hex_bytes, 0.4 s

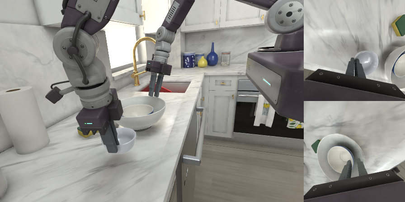R -7 219 715, -26 95 -18, 78 32 54, 21. L -121 245 361, 2 97 24, 12 -24 96, 6. Camera 347, -3 33 94, 100 8 0

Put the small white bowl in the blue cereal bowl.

8BCA044387FD7FE7EE1DF7E4C4062B7FB84D6EAFED
